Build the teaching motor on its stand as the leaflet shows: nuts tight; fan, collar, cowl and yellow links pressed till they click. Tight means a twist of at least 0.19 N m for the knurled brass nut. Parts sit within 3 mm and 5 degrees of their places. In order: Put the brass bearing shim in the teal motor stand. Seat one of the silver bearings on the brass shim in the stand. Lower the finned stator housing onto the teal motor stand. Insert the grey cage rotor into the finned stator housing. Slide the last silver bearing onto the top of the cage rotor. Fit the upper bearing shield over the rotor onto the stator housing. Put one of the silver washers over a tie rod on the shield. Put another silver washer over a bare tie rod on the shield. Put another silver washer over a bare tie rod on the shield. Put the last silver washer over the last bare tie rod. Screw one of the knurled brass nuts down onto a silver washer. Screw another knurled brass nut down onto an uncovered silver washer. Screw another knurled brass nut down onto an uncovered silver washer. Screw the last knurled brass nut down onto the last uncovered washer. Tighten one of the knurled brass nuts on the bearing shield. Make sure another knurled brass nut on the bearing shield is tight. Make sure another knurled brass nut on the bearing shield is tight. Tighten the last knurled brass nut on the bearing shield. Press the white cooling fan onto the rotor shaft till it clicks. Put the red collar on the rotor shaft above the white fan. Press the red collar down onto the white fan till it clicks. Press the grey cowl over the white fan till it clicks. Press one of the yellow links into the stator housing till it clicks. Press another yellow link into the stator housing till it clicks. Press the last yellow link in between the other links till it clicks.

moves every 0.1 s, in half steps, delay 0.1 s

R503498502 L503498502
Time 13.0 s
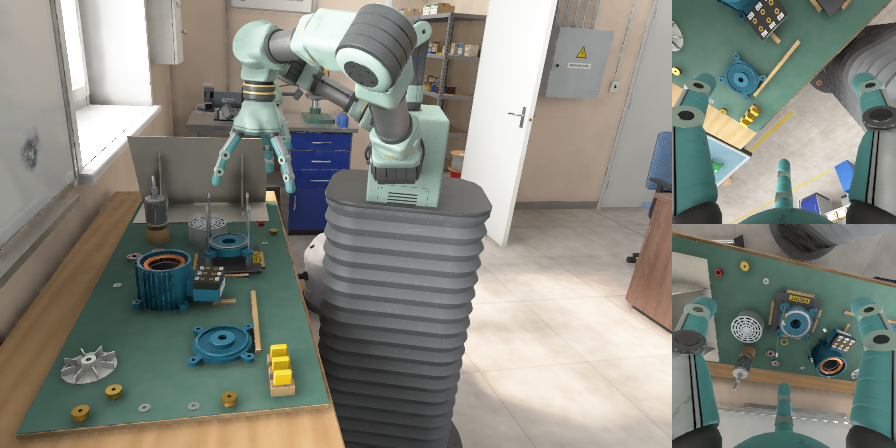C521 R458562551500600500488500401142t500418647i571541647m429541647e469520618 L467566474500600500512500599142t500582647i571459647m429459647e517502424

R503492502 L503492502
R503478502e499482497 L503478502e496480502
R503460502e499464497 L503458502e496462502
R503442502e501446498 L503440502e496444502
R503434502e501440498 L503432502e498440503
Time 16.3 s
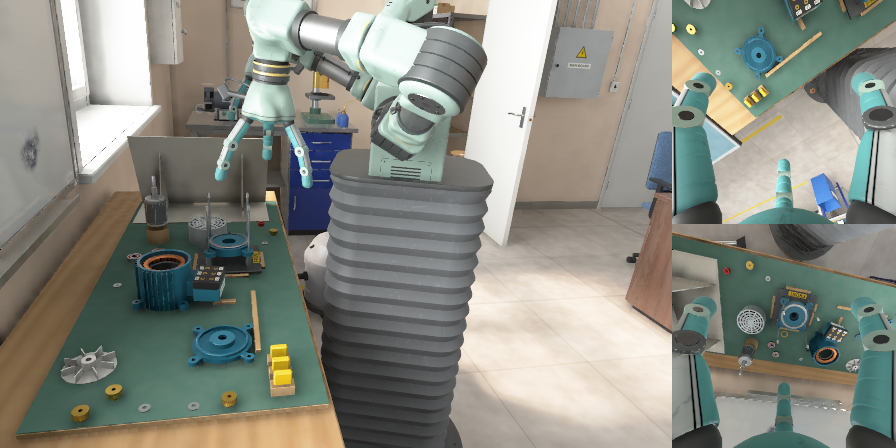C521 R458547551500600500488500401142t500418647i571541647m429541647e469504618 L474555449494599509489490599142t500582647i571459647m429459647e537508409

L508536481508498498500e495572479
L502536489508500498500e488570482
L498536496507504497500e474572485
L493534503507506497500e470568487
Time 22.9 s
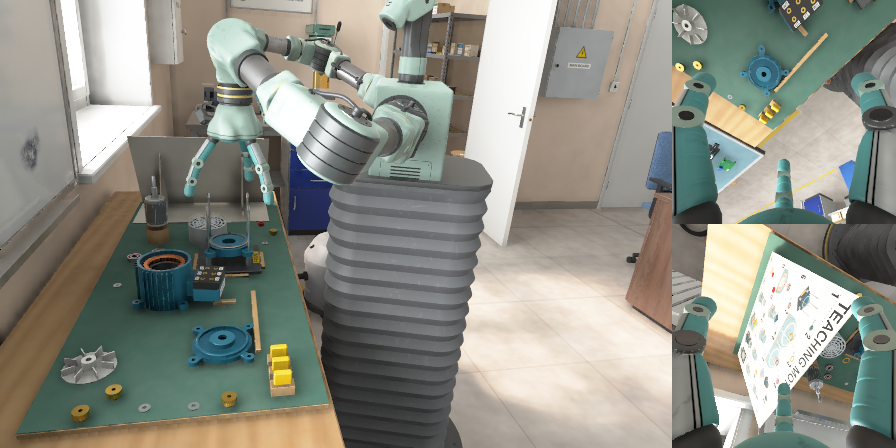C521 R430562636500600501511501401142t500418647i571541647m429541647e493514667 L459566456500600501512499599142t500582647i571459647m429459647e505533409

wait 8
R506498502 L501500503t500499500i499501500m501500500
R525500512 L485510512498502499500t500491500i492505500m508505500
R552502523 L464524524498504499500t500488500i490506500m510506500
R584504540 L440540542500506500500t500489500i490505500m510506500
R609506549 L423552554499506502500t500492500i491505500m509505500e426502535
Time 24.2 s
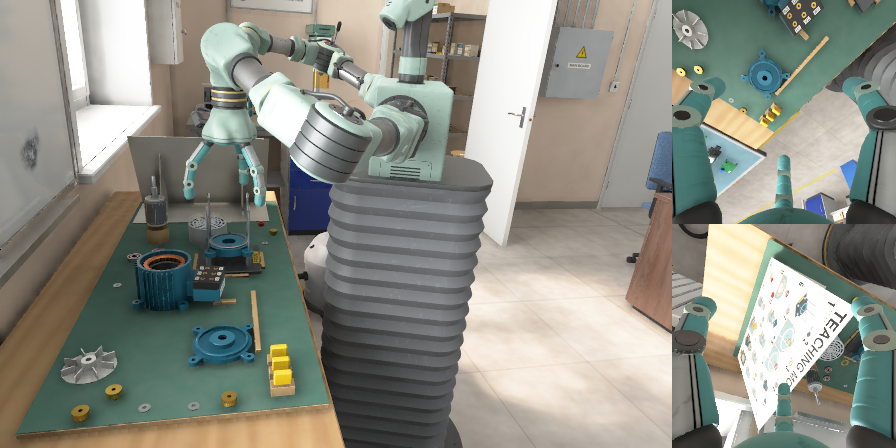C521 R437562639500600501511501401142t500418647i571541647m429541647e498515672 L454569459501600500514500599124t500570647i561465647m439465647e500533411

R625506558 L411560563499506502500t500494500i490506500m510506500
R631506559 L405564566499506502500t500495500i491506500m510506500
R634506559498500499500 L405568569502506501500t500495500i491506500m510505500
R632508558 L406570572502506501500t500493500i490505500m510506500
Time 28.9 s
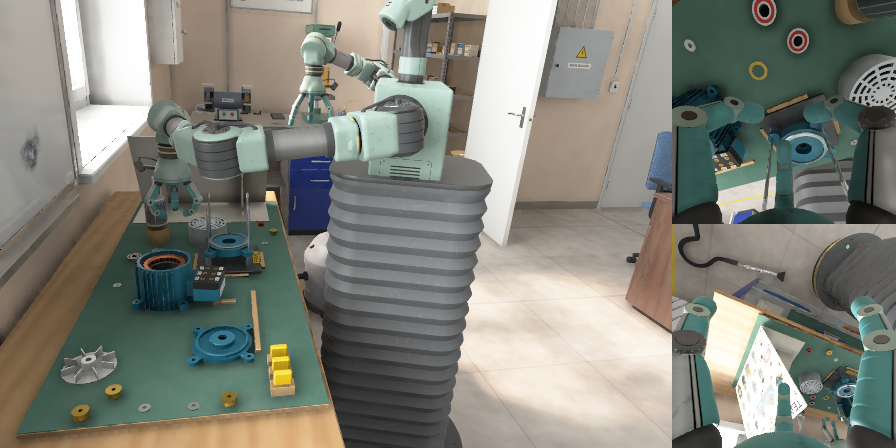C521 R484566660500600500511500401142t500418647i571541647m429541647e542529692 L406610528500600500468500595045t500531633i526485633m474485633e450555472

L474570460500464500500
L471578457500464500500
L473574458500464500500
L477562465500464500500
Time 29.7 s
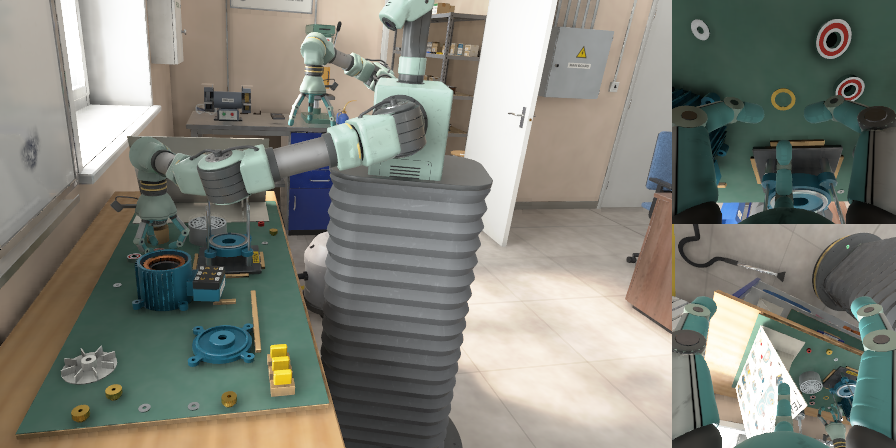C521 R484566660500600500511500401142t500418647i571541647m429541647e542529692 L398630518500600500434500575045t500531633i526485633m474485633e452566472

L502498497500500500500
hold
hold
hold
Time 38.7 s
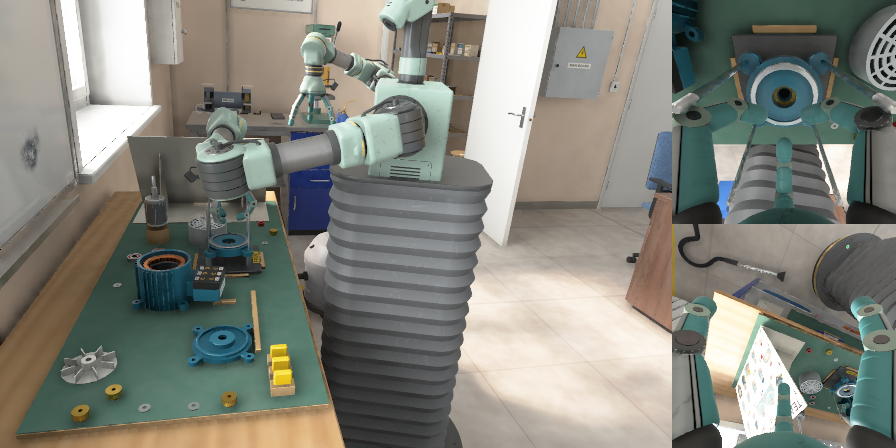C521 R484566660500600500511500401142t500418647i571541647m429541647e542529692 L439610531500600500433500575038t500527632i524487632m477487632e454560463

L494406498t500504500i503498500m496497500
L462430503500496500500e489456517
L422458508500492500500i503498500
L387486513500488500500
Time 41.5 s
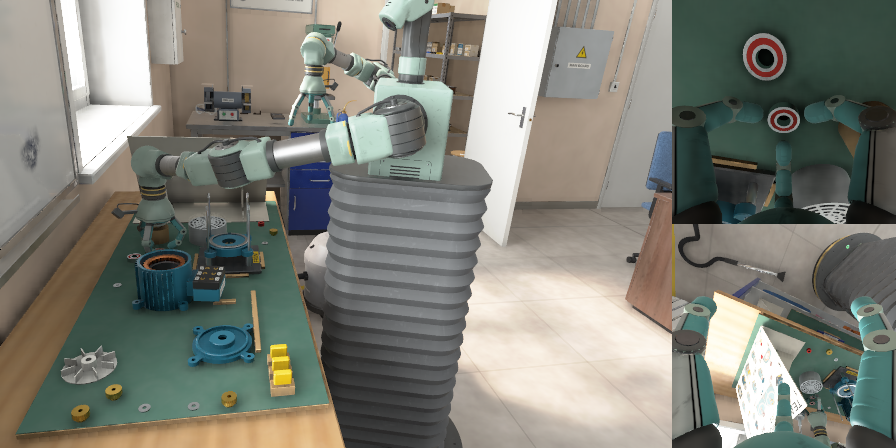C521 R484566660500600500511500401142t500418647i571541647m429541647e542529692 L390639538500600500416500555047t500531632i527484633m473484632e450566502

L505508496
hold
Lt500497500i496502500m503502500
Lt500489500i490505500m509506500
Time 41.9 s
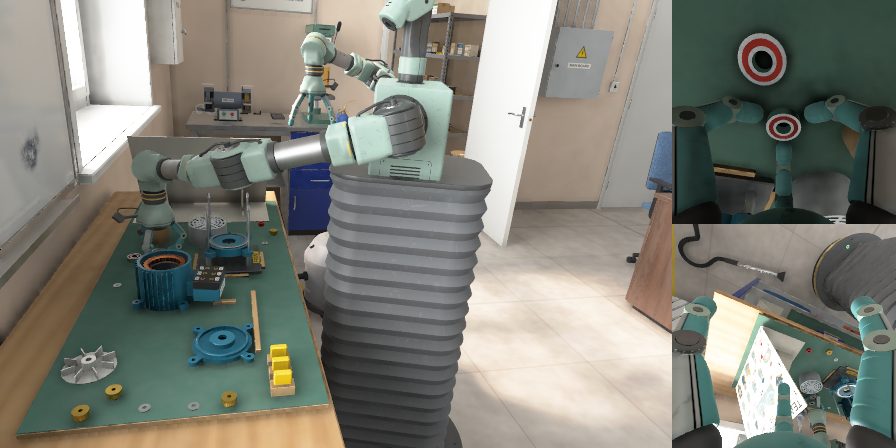C521 R484566660500600500511500401142t500418647i571541647m429541647e542529692 L390642538500600500416500555046t500531632i527485633m473484632e450568504

Lt500499500i498501499m502502499
Lt500497500i498501500m502501500
Lt500497500i496502500m504502500
Lt500496500i496502500m504502500
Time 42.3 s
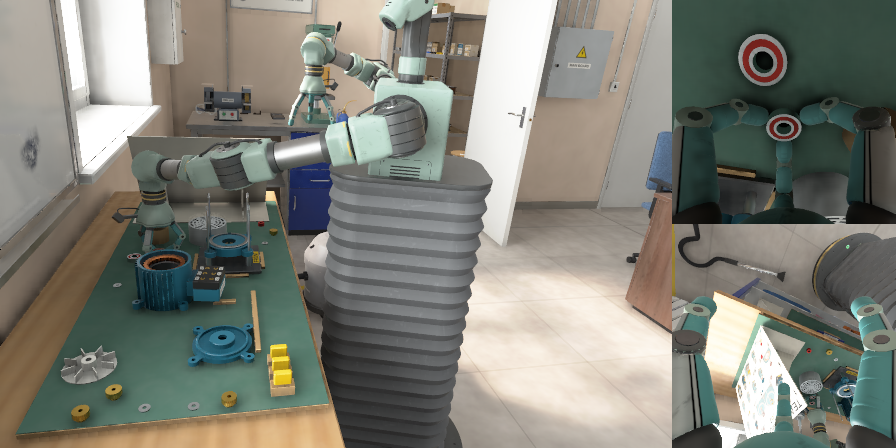C521 R484566660500600500511500401142t500418647i571541647m429541647e542529692 L390642538500600500416500555036t500526633i522487632m477487632e450568504

Lt500496500i496502500m504502500
Lt500500499i498501499m502501499
Lt500497497i495504496m505503496
Lt500495496i491505494m509505494
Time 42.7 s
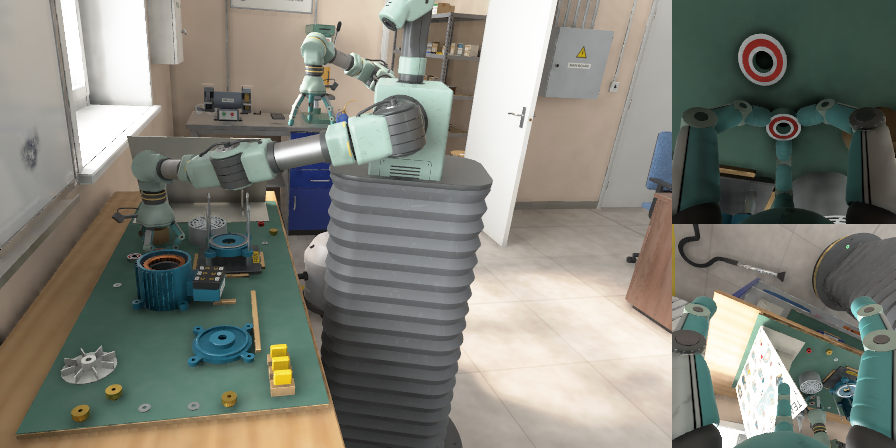C521 R484566660500600500511500401142t500418647i571541647m429541647e542529692 L390642538500600500416500555031t500524633i520488633m480488633e450568504

Li492505495
Lt500496498i494503497m506504497
Lt500497499i495502498m505503498
hold
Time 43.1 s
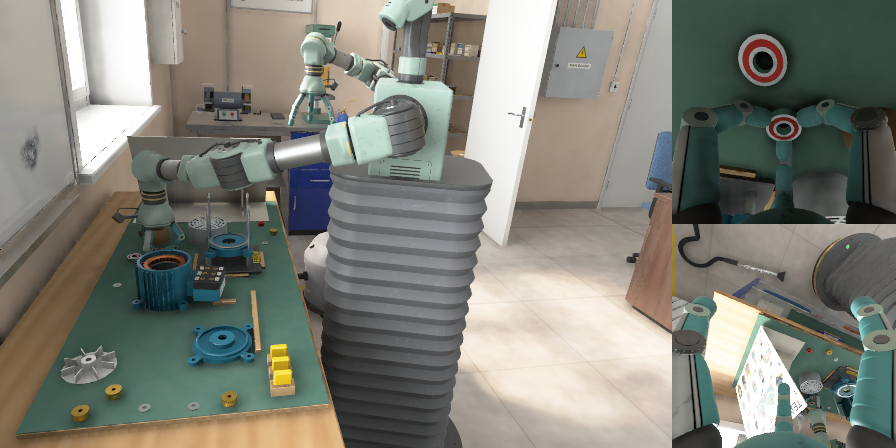C521 R484566660500600500511500401142t500418647i571541647m429541647e542529692 L390642538500600500416500555029t500523632i519489632m480489632e451568504

hold
Li495503497
hold
hold
L507494497
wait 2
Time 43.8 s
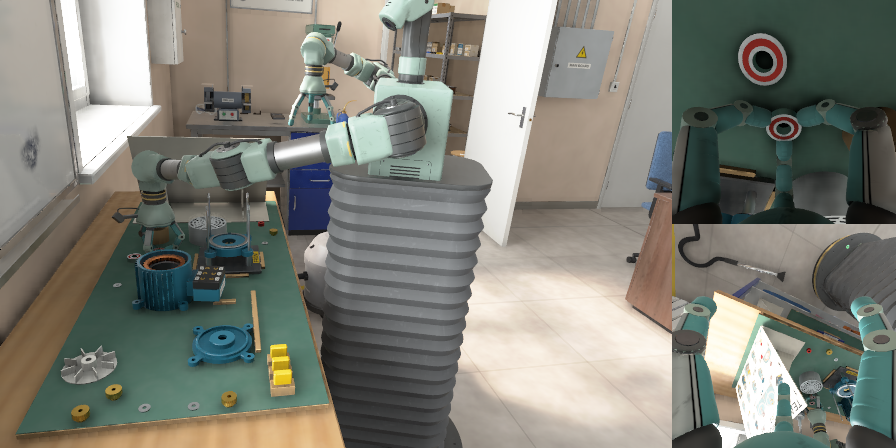C521 R484566660500600500511500401142t500418647i571541647m429541647e542529692 L390642538500600500416500555029t500523632i519489632m480489632e451568504

hold
L504476498500502500500e499496504
L504452498500504500500
L504420498500506500500
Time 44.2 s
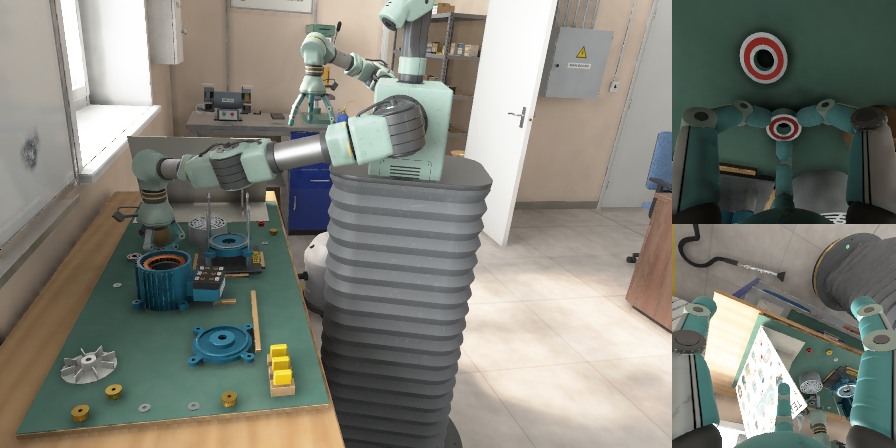C521 R484566660500600500511500401142t500418647i571541647m429541647e542529692 L390640538500600500417500555029t500523632i519489632m480489632e450568503

L505396496500508500500
L505376496500510500500
L511368495500512500500
L525368495501512498500
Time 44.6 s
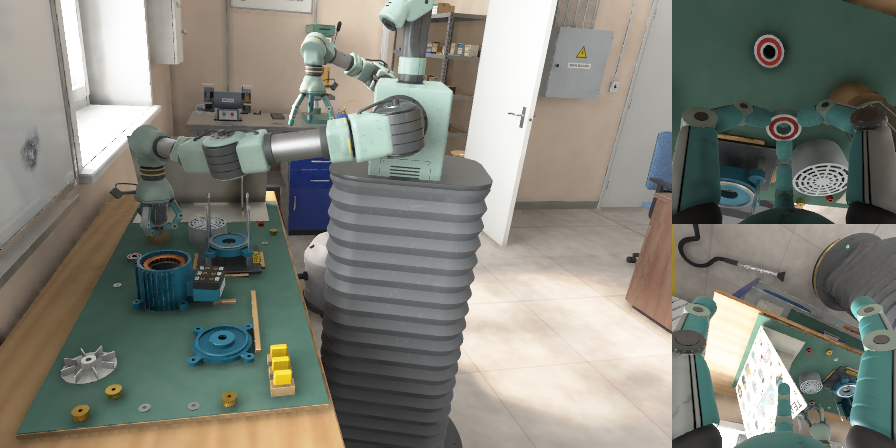C521 R484566660500600500511500401142t500418647i571541647m429541647e542529692 L390623538500600500420500559029t500523632i519489632m480489632e448560497

L546374492501512498500
L573390489501512498500e500450428
L597408486500512500500t500496498i494504497m506504496e506466420
L616432482500510500500t500495498i493504496m507504496
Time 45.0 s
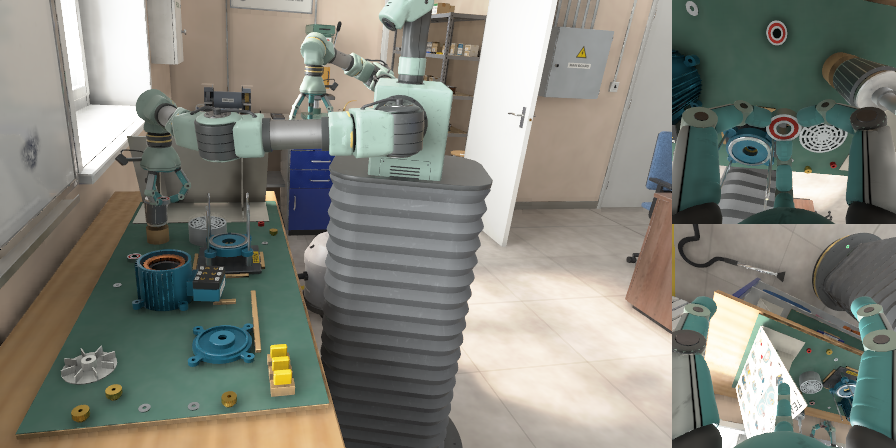C521 R484566660500600500511500401142t500418647i571541647m429541647e542529692 L398603537500600500424500565029t500523632i519489632m480489632e447549487

L626446481501510498500
L632460480501510498500m508504496
L633470481499512497500
L632484483499512497500t500495497
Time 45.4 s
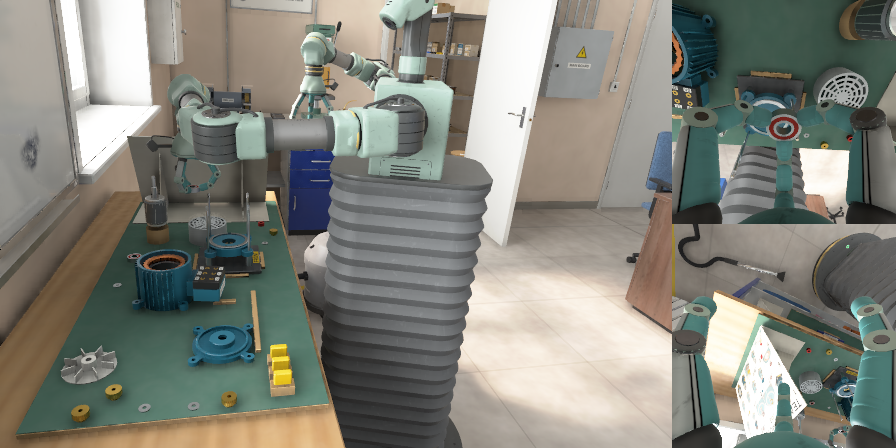C521 R484566659500600500511500401142t500418647i571541647m429541647e542528692 L419594534499600500428499570029t500523632i519489632m480489632e449546472

L625504483499512497500e514526461
L593538488
L554566491501506498500
L522586496
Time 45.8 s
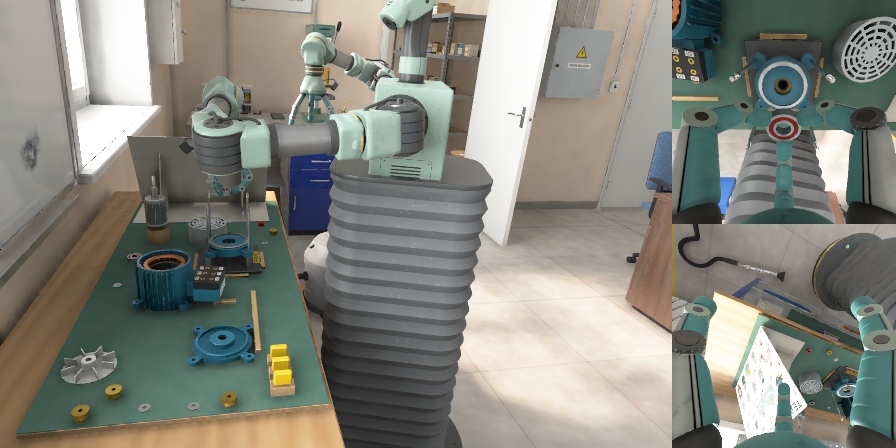C521 R484566660500600500511500401142t500418647i571541647m429541647e542528692 L438597531499600500433500574029t500523632i519489632m481489632e452551464

L507592497
L503592499
L501590498
L504580498500500500500
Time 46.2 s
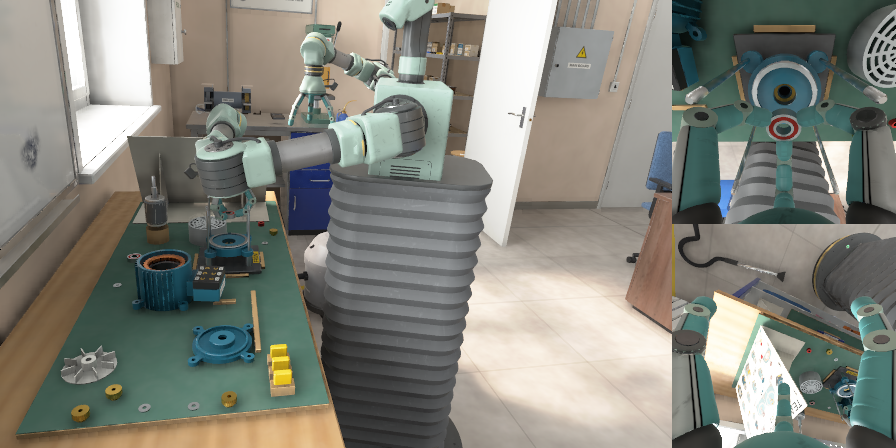C521 R484566660500600500511500401142t500418647i571541647m429541647e542528692 L439614531500600500434500575029t500523632i519489632m481489632e454562463

L504564498
L504538498
hold
L501502498
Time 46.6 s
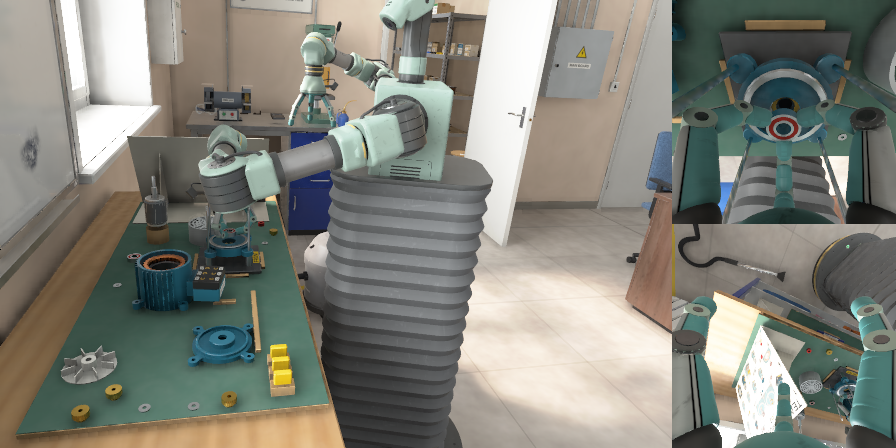C521 R484566660500600500511500401142t500418647i571541647m429541647e542528692 L439622531500600500434500575029t500523632i519489632m481489632e455567463

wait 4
L499498497
hold
hold
L501498498
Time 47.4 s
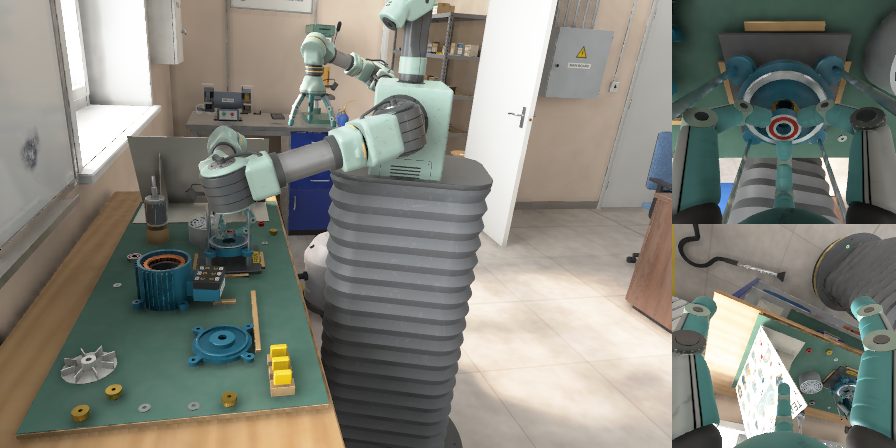C521 R484566660500600500511500401142t500418647i571541647m429541647e542528692 L439623531500600500434500575029t500523632i519489632m481489632e456567463

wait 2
L501504498
L502512497
L502520497
L502520497t500497499i494503497m506504497
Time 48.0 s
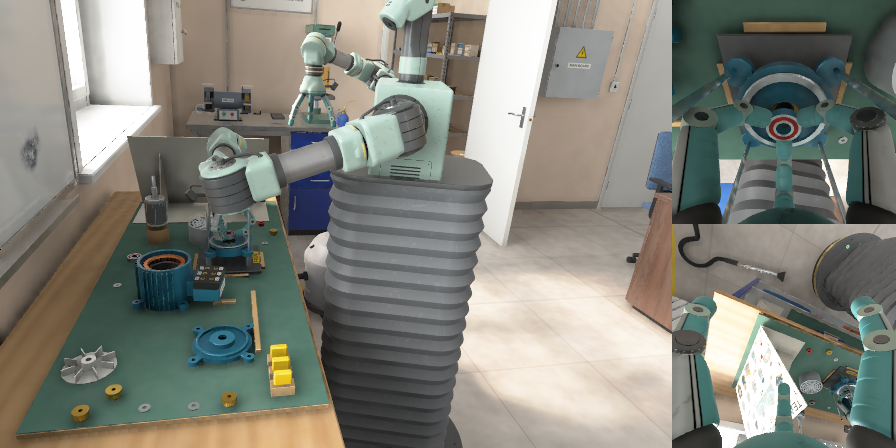C521 R484566660500600500511500401142t500418647i571541647m429541647e542528692 L439624531500600500434500575029t500523632i519489632m481489632e456568463

L501514498t500499500i498501499m502501499
Lt500501500i501500500m499500500
Lt500502499i502499500m498499500
Lt500503499i503498500m497498500
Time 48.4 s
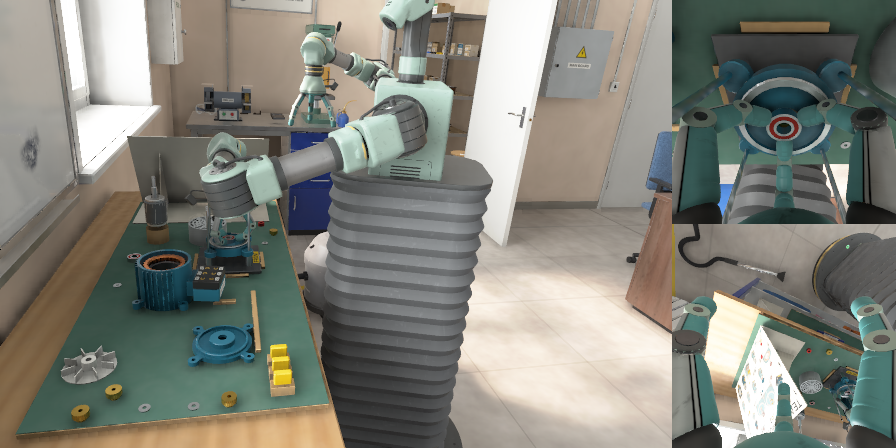C521 R484566660500600500511500401142t500418647i571541647m429541647e542528692 L439627531500600500434500575032t500525632i520488632m479489632e456569463

Lt500504500i504498500m497498500
Lt500504500i504497500m496497500
Lt500503501i503498500
hold
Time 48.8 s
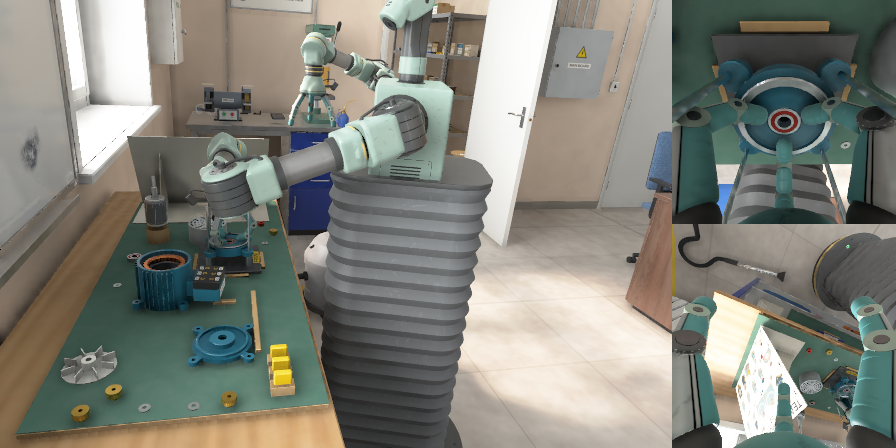C521 R484566660500600500511500401142t500418647i571541647m429541647e542528692 L439627531500600500434500575041t500529632i524486632m475486632e456569463

hold
hold
Li501500500
hold
hold
hold
hold
Lt500501500
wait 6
Lt500500501
L502494497
L502474497
L502448497e492476502
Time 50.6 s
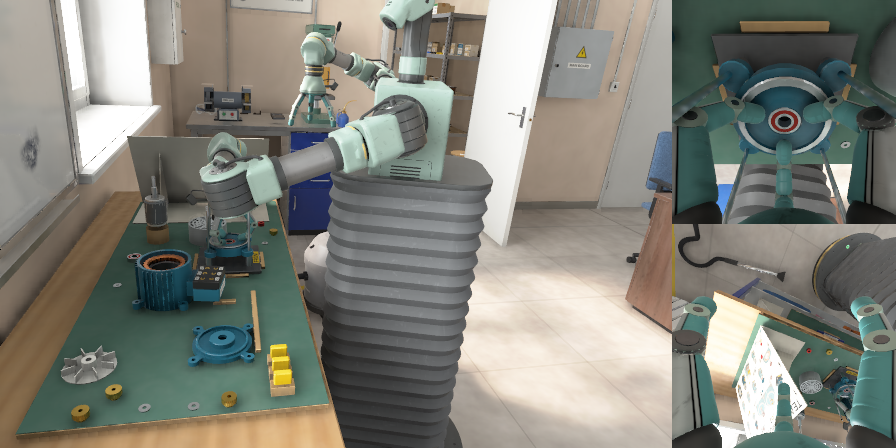C521 R484566660500600500511500401142t500418647i571541647m429541647e542528692 L439626531500600500434500575044t500530633i526485632m474485632e456569463

L501422498
Rt500504500i497498500m503498500 L503408499t500500499
Rt500512500i490494500m510494500 L503404499
Ri490494500m510494500 L504402498
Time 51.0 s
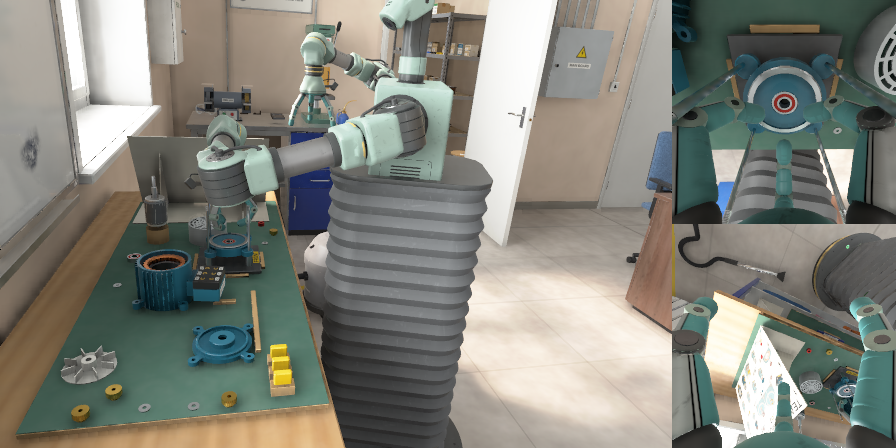C521 R484566660500600500511500401137t500424647i566538647m434538647e542528692 L439612531500600500434500575044t500530633i526485632m474485632e454561463

Rt500509499i491495499m509495499 L502402497
Rt500506500i491495500m509495500 L501400496500498500500
Rt500505500i490495500m510495500 L500398493500490500500
Rt500506500i490494500m510494500 L496398485500480500500t500503502i503498503m496498503
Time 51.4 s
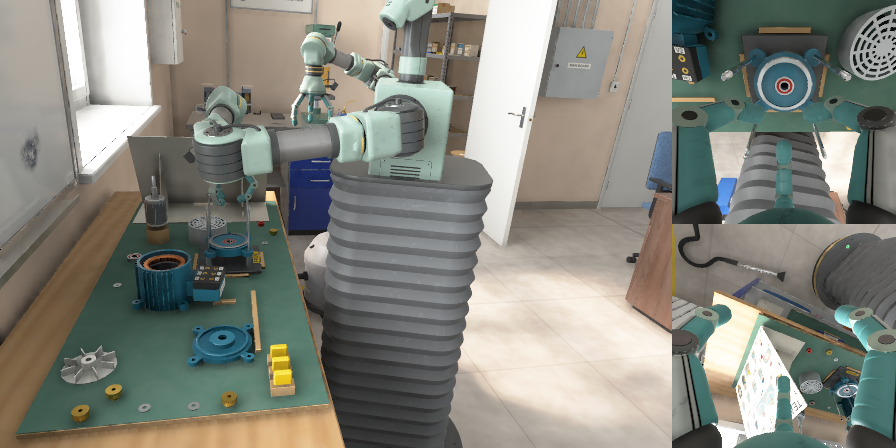C521 R484566660500600500511500401111t500434647i554531647m446531647e542528692 L439595531500600500433500574044t500530632i526485632m474485632e452549463

Rt500507500i490494500m510494500 L481418456500468500500t500506507i511493512m489494512e507454476
Rt500508500i490494500m510494500 L465446423500460500500t500517513i516490513m484491513e520476449
Rt500508500i490494500m510494500 L451492397500456500500t500525512i521488510m479488510
Rt500508500i490494500m510494500 L448530388500456500500t500525506i522487504m478487504
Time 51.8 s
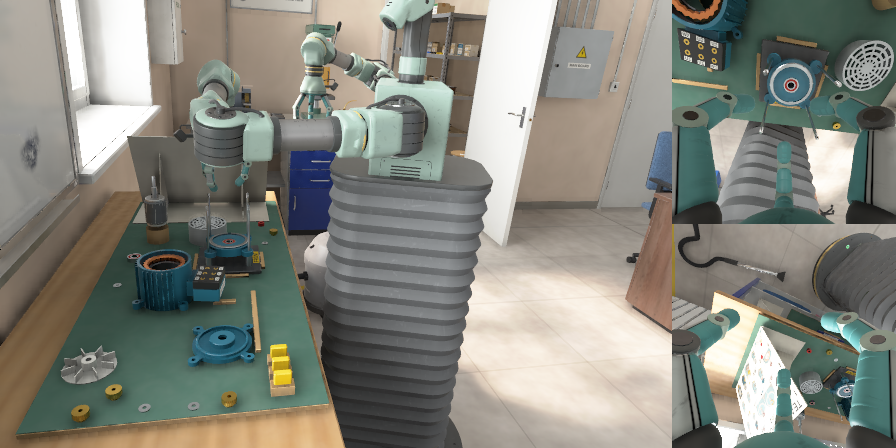C521 R484566660500600500511500401086t500444647i542524647m458524647e542528692 L434585521500600500419500558081t500547645i542475646m458476646e455543456

Rt500508500i490494500m510494500 L448560388500456500500t500524501i520489501m480488501
Rt500509500i489494500m511494500 L450570392500456500500t500516499
Rt500511500i495497500m505497500 L449572393500456500500
Rt500512500i495497500m505497500 L451570394500456500500
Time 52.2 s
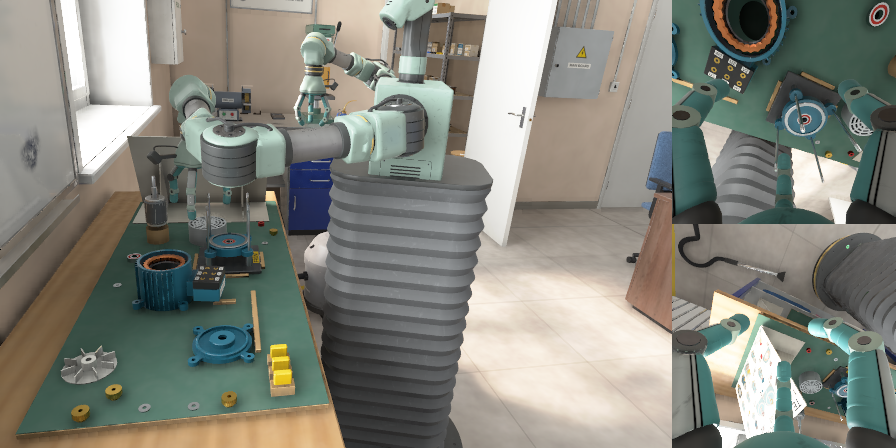C521 R484566659500600500511500401061t500455647i530518647m470518647e542528692 L424596503500600500406500535126t500571646i561465647m438464647e461550444

Rt500512500 L453568398500456500500i501499500
Rt500503499i492496498m508496498 L457562406499458502500
Rt500513496i481489493m519489493 L466552422499458502500
Rt500503500i501501500m499501500 L475538440499460502500
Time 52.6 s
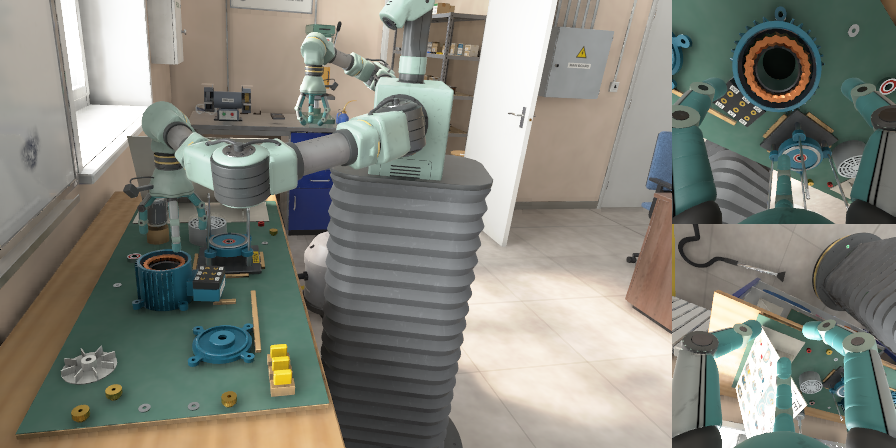C521 R484566659500600500511500401046t500464646i525515646m475515646e542528692 L417606488500600500401500513128t500572646i563464647m438464647e466555439

L485520466499470502500
L494508484
hold
L503498499500500500500
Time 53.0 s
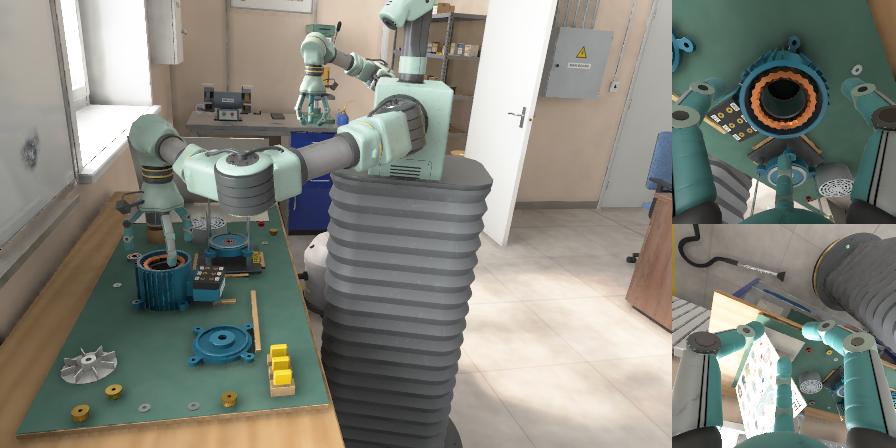C521 R484566659500600500511500401048t500468647i528516646m472516646e542528692 L414610482500600500400500497128t500572646i563464647m438464647e468558437

Ri501500500m499500500
L503500499501500498500
L501518498501498491500
L499538497501498481500
L499558497500498478500
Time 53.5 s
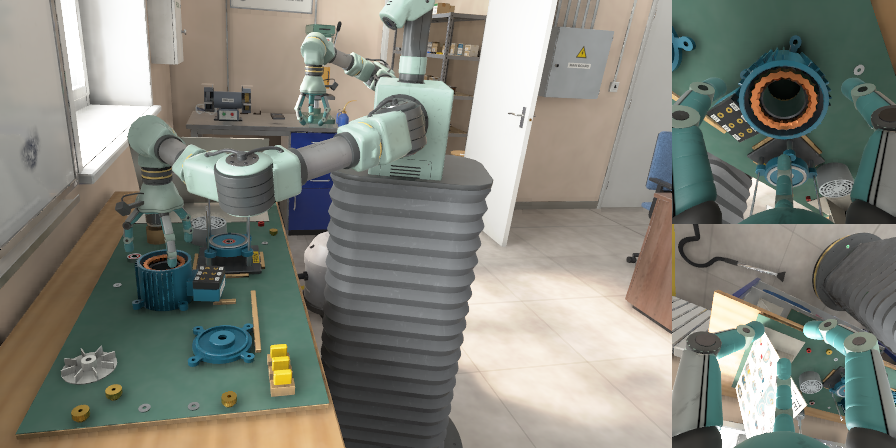C521 R484566659500600500511500401049t500468647i528516646m472516646e542528692 L414612482503600500400503497128t500572646i563464647m438464647e468558437

L499566497501498481500
L501562498
L503552499e499536516
L504530498
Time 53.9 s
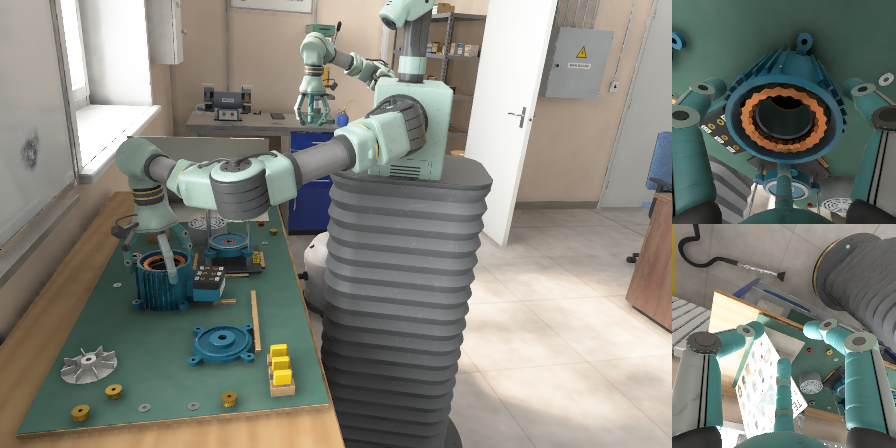C521 R484566660500600500511500401049t500468647i528516646m472516646e542528692 L414622482513599501401513495128t500572646i563464647m438464647e465562442

L504514498500500500500
hold
Lt500495500i497502500m503502500
Lt500487500i490506500m510506500
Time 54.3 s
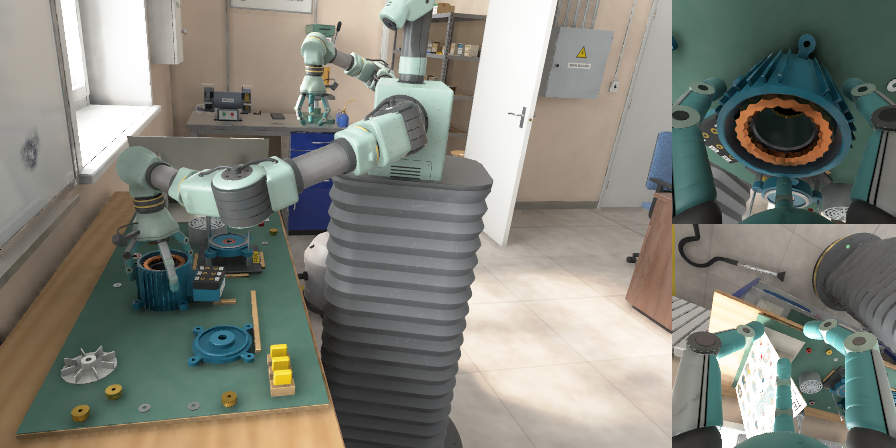C521 R484566659500600500511500401049t500468647i528516646m472516646e542529692 L414626482513599501401513495126t500571646i562464647m438465647e466565443

Li490506500m510506500
Lt500492500i490506500m510506500
L503496499t500506500i496502500m501500500
Lt500492502i484509500m517510500
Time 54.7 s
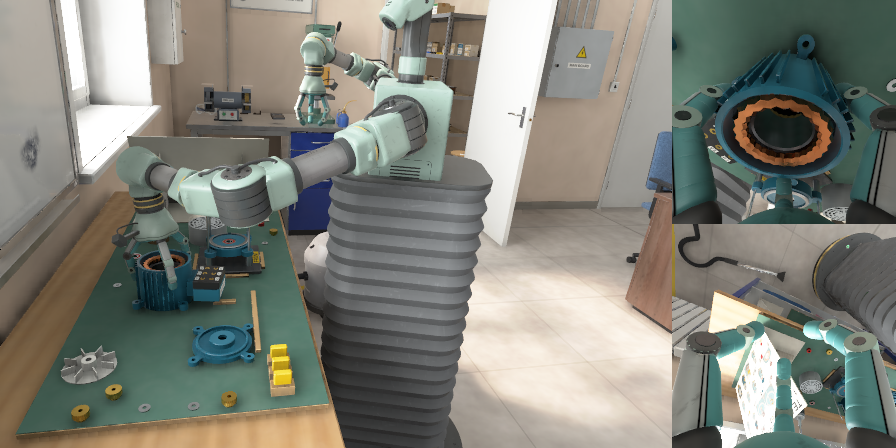C521 R484566659500600500511500401049t500468647i528516646m472516646e542529692 L414626482513599501401513495108t500563646i553470647m446469647e466565443

Lt500475500i466519495m535520495
Lt500463496i453527486m548528486
R501498498 Lt500464496i453526487
hold
Li454526487
Lm548527486
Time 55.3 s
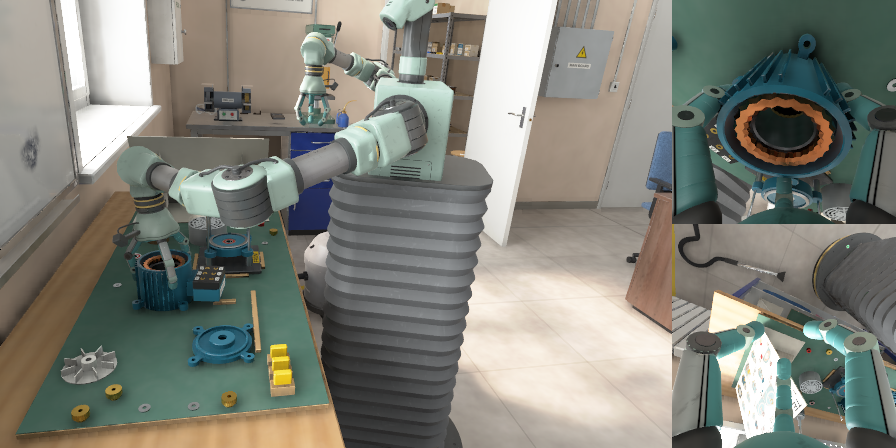C521 R484566659500600500511500401049t500468647i528516646m472516646e542528692 L414626482513599501401513495104t500562647i551471647m448470647e466565443

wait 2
L500490500
L500484500
L500478500
Rt500504500i497498500m503498500 L500470500
Rt500505500i496498500m504498500 L500456500
Rt500505500i496498500m504498500 L500438500500498500500
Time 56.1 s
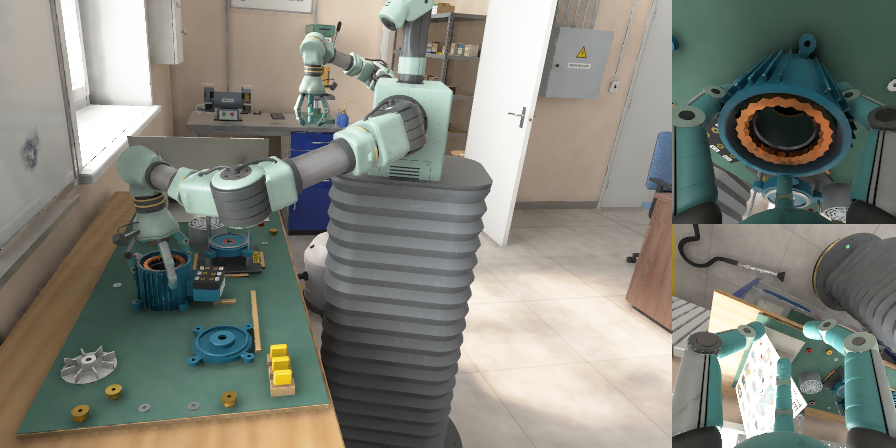C521 R483566659500600500511500401046t500470647i527515646m473515646e542529692 L414625482513599500401513495104t500563647i550472647m448471647e466565442

Rt500504500i496498500m504498500 L502416501
Rt500507498i491495497m509495497 L505398503501496498500
Rt500501500i498499500m502499500 L505368503502496497500
Rt500506498i493496497m507496497 L502358504501494496500
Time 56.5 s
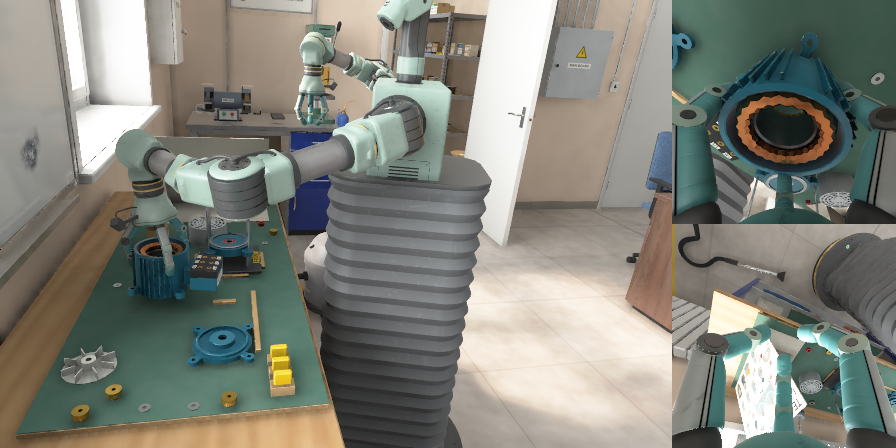C521 R483566659500600500512500401030t500477646i520512645m480512645e543529692 L414615481511599500401511494104t500564647i551473648m449471647e466560441

Rt500498501i503501501m498501501 L502356504
L502366504499496494500
Ri504502502m496502502 L508372510502496494500
L511374519502494494500
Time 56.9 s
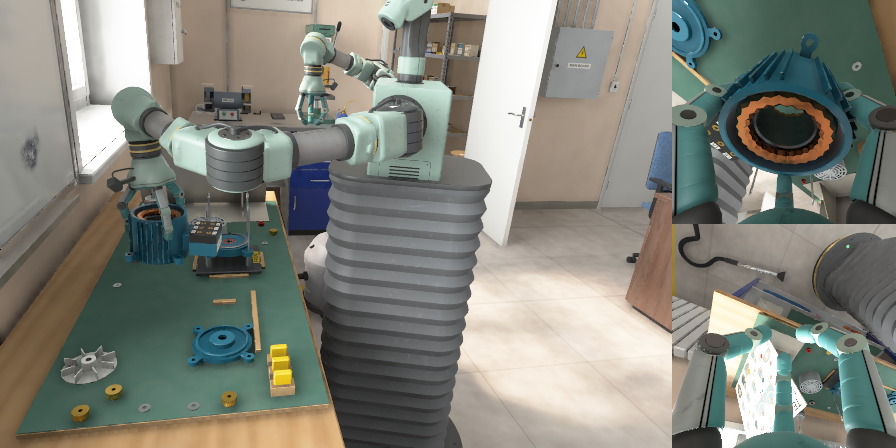C521 R484566659500600500511500401032t500476646i521512646m480512646e543529692 L414595482511599501401511491104t500564647i551473648m449471647e464548440

L522382539
L531396557501496496500
Re494498498 L542414577501496496500e479454534
L549434588501496496500e478452540
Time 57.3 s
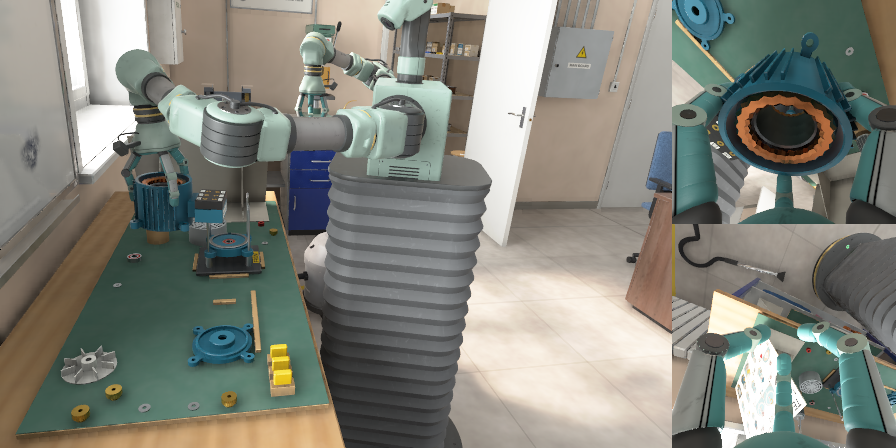C521 R484566659500600500511500401034t500475646i522512647m478512646e543529692 L418578490512599502401512488104t500564647i552473648m449471647e462536443

L552452595500496493500e473466547
L552464598500494493500
L552470598
L552476598502494494500
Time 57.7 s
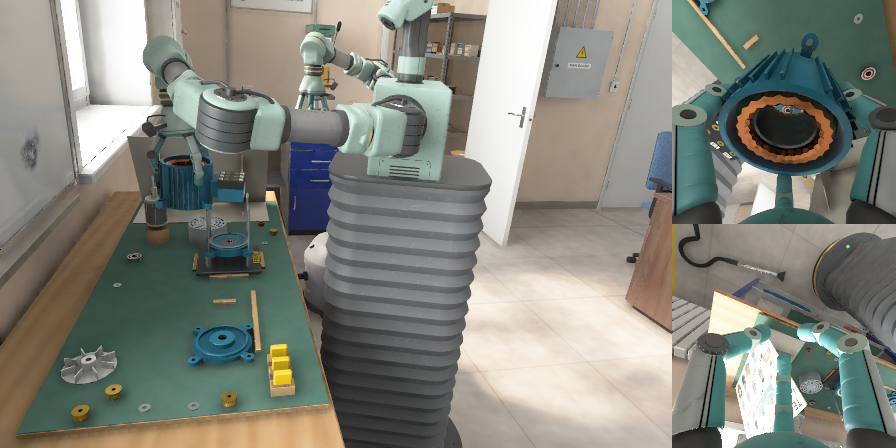C521 R484566659500600500511500401034t500475646i522512647m478512646e543528692 L426573506512599501402513485104t500564647i551473648m449471647e458534449

L553478596
L553480596502496494500
L550482587502496494500
L544488578502494494500e478510555
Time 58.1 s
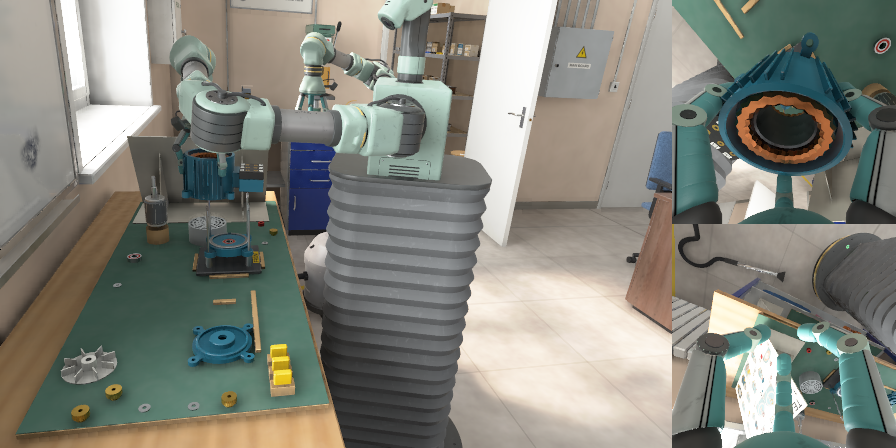C521 R484566659500600500511500401034t500475646i522512647m478512646e543528692 L433573520513599502402513483104t500564647i551473648m449471647e454536457

L535494560e484512542
L525498541502496497500e488516533
L515496520e493508522
L508490506501498496500e497502508
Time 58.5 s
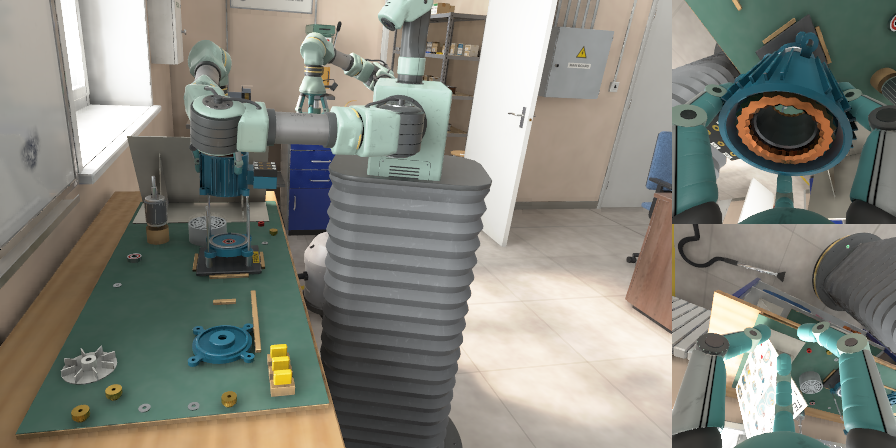C521 R484566660500600500511500401034t500475646i522512647m478512646e543528692 L439575531512599502403513480104t500564647i551473648m449472647e451540466

Le499494502
L504480498502500494500e500492500
Le500490500
L506484499502500494500e501490498
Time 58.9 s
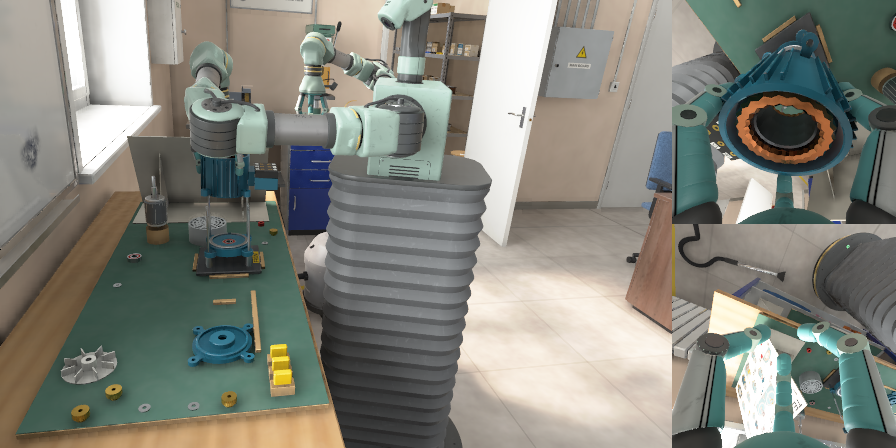C521 R484566659500600500511500401034t500475646i522512647m478512646e543528692 L439576531513599503403513480104t500564647i551473648m449471647e451540466

L506482499501500491500e500492500
L504482498e500494500
Le499492504
Le500490500
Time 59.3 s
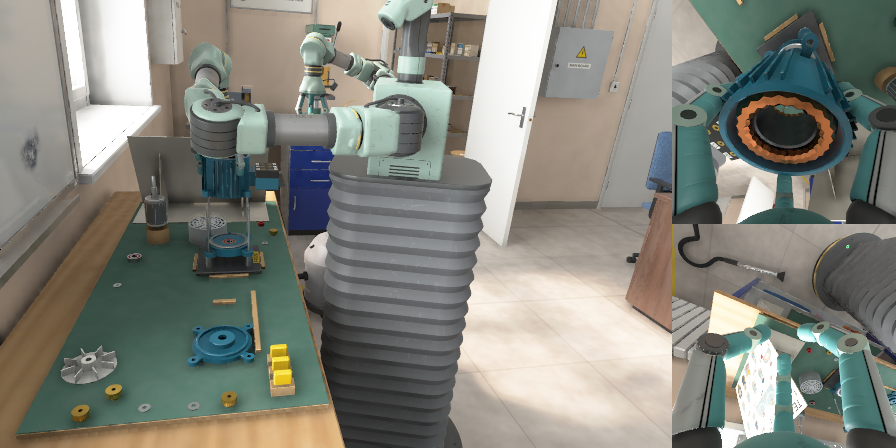C521 R484566660500600500511500401034t500475646i522512647m478512646e543528692 L439576531514599503403515480104t500564647i551473648m449471647e451540466

Le499490502
Le500490500
Le500486500
Le500494500
